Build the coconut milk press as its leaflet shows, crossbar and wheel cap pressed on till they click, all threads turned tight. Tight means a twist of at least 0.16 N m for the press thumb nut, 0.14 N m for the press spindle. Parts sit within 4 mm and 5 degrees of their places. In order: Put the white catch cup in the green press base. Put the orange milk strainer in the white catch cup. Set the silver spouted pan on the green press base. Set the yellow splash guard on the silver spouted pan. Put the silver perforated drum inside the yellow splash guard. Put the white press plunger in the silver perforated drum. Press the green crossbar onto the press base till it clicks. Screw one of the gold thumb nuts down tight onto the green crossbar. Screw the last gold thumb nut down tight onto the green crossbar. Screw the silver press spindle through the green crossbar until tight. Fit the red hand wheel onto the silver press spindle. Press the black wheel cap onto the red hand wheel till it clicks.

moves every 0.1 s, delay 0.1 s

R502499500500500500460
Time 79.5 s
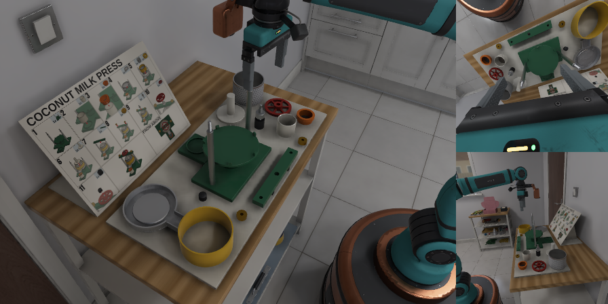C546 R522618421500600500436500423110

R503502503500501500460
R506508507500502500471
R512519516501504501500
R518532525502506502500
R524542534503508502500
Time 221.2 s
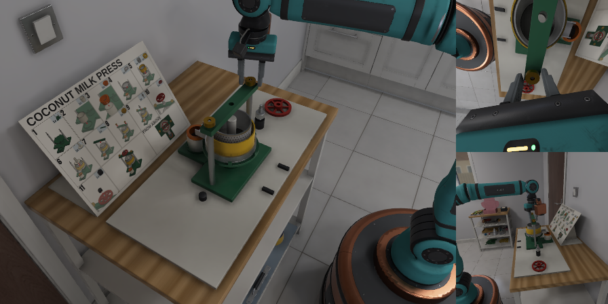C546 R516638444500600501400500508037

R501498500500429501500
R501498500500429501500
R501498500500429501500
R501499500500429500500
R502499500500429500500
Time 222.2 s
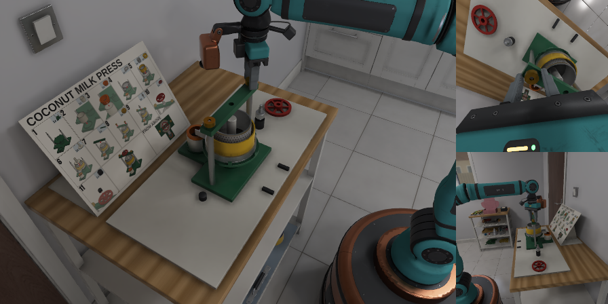C546 R516638444499600500531500405037

R502498500499429500500
R502498500500429500500
R501499500500432500500
R501499500500450500500
hold
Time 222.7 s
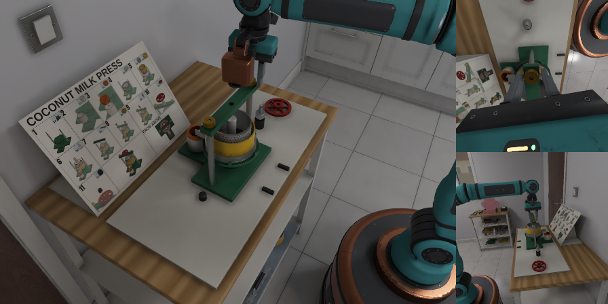C546 R516638444500600499596500471037

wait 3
R501499500500500500500
hold
hold
R502498499500500500463
hold
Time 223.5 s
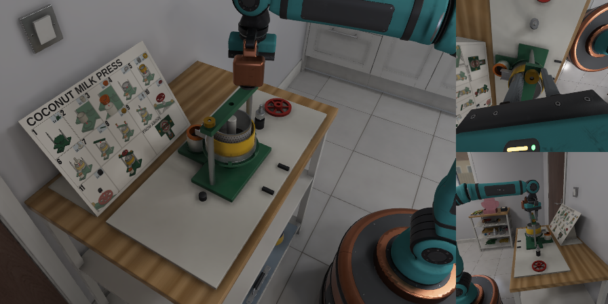C546 R516638444500600499599500487037

hold
hold
R502498500500512500500
R502498499500534500500
R501498499500556500500
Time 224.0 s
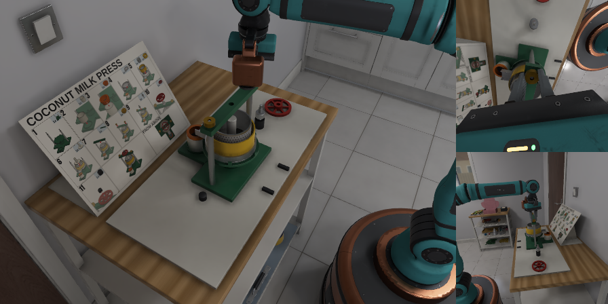C546 R516638444500600499598500482025

R501498499500569500500
R501498499500574500500
R501498499500576500500
R501498499500576500500
R501498499500576500500
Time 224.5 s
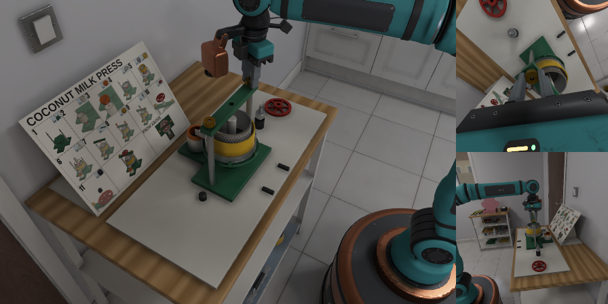C546 R516638444500600499544499410025

R501499499500576500500
R501499499500576500500
R501499499500576500500
R501499500500576500500
R501499500500576500500
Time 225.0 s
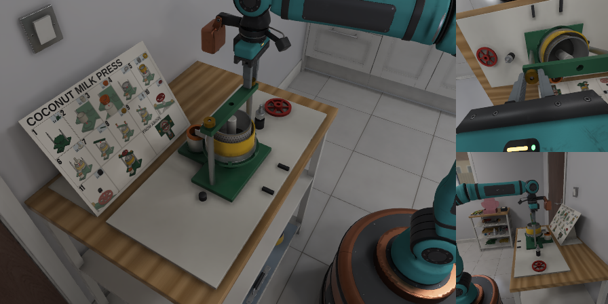C546 R516638444499600500445500416025

R501499500500576500500
R500499500500565500500
R500498500500545500500
R500498499500526500500
R500498499500514500500
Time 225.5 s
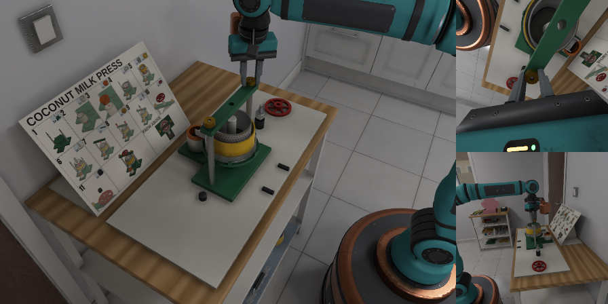C546 R516638444500600501401500487025

R500498499500510500500
hold
hold
hold
hold
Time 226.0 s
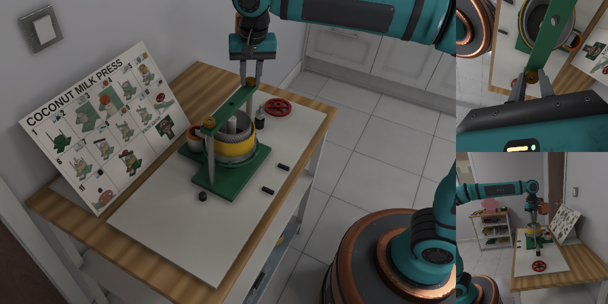C546 R516638444500600501400500496026

R500498499500502501522
hold
hold
hold
R502495500500500500500
R502488500
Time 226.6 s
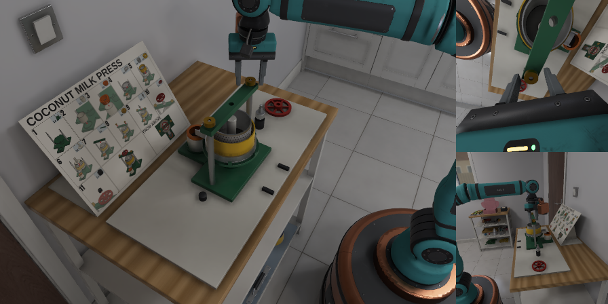C546 R515638444500600501400500498048

R505481507500495500500
R511479520500486500500
R518485534500474500500
R524497545499464500500
R524514545499458500500
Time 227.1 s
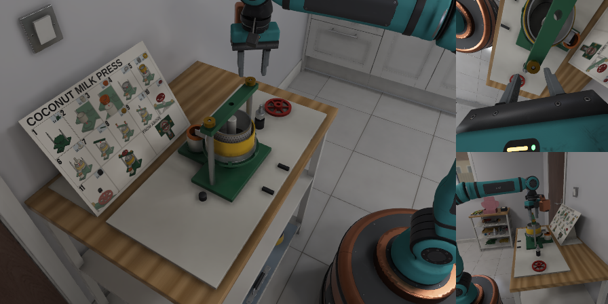C546 R518633449500600501401500486048

R521533538500454500500
R515549527500453500503
R511561518501453500500
R507565512500454500500
R506566510500456500500
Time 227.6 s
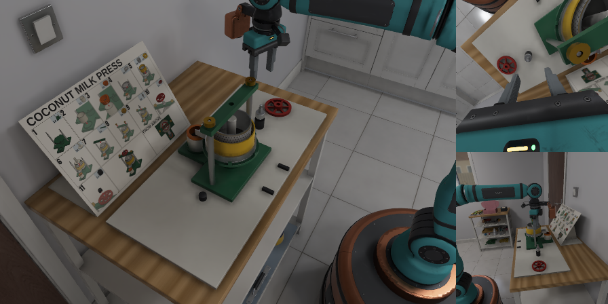C546 R525645463500600500427500432051

R505557507500462500500
R504545505500471500500
R503529503500481500500
hold
R501505501500496501500
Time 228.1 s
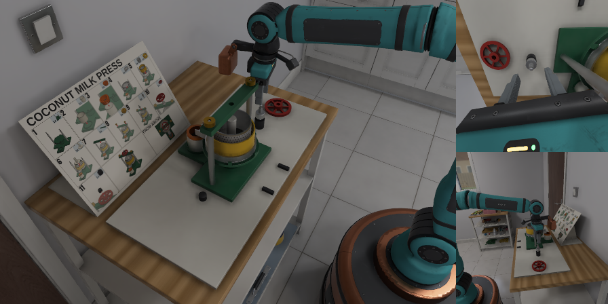C546 R527667466500600499468500405051

hold
hold
hold
R501507499
R501516499
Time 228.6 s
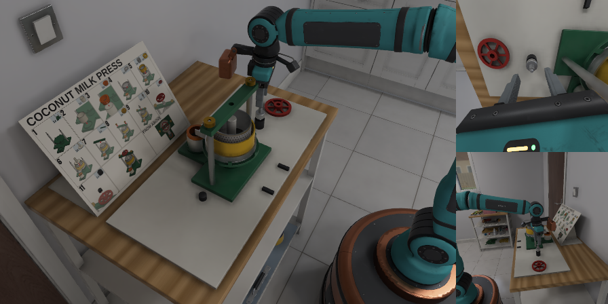C546 R527669466500600499471499404051

R501528500501500500500
R501536500
R502536500
R501531500
R501519500
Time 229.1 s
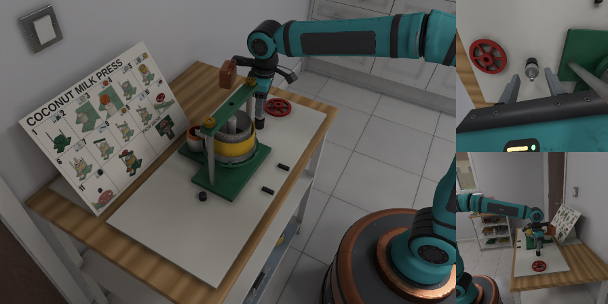C546 R527679466500600500471500404051

hold
hold
hold
R501499499500500500460
R501499499500500500460
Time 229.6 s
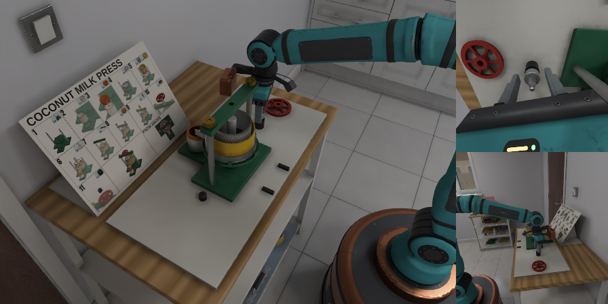C546 R527684466500600500471500404051

R501499500500500500460
R501499500500500500470
hold
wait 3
R501491500
R501481500
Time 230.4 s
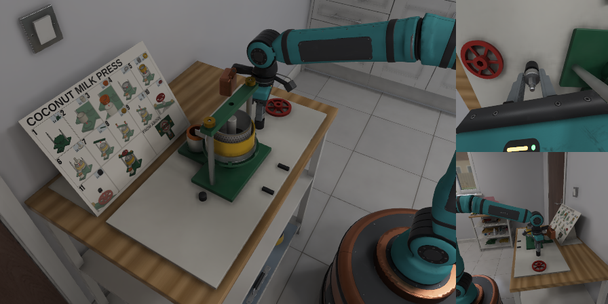C546 R527684466500600500471500404029

R501463500500498500500
R501448499500494500500
R501435499500483500500
R501428499500472500500
R501425500500463500500
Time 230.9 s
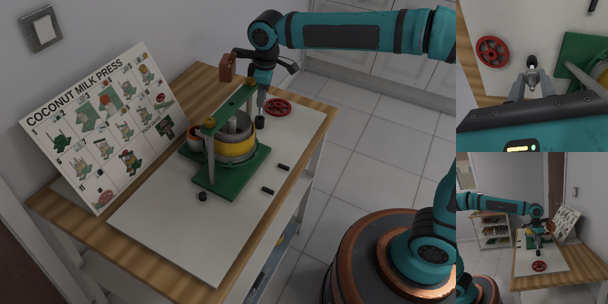C546 R527668466500600500481500402029

R501424500500460500500
R501424500500458500500
R500424498500458500500
R497427493500456500500
R493433485500454500500
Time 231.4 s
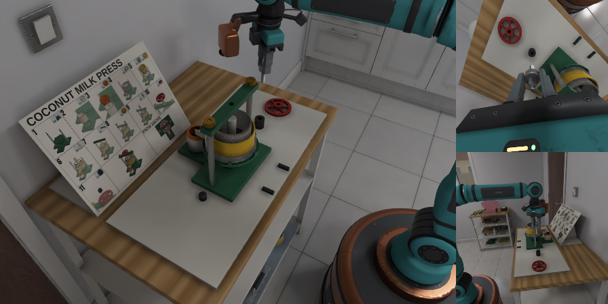C546 R527638466500600500536500407029

R486445472500452500500
R479458460500452500500
R473474448500453500500
R468486440500455500500
R466494436500456500500
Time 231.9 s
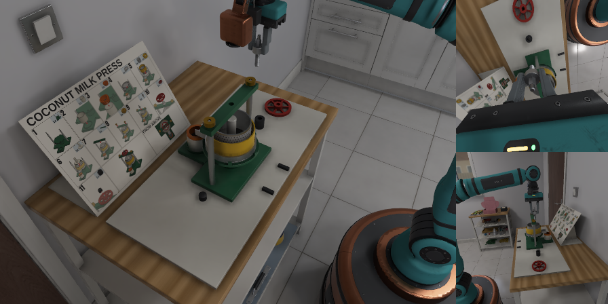C546 R519620453500600501585501447029

R465499435499457500500
R467505438499457500500
R470510444499459500500
R478514458500465500500
R487516473500474500500
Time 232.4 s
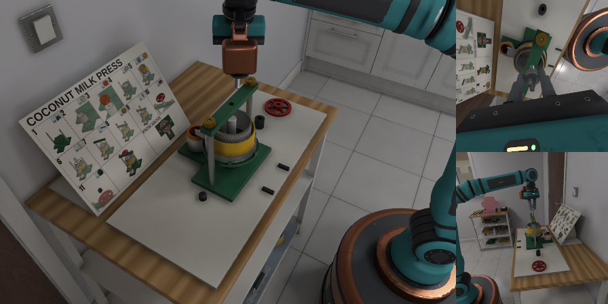C546 R506621429500600500600500504029

R494512487500485500500
R499506495499493500500
hold
hold
hold
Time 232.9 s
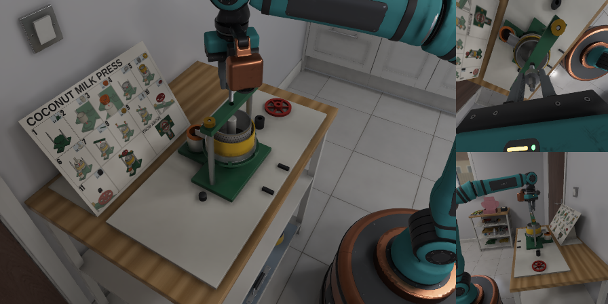C546 R503625424500600500598500522029

hold
hold
R502498501
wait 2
R502504502500499500500
R502510502
R502518502
R502522501
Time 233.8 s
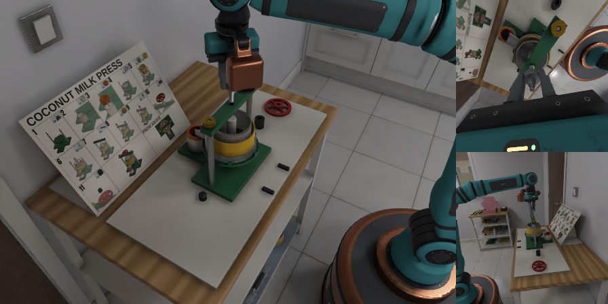C546 R503627424500600500597500523029

R502522501
R502519500
R502512500
R502505500501503500500
R502501501500522500500
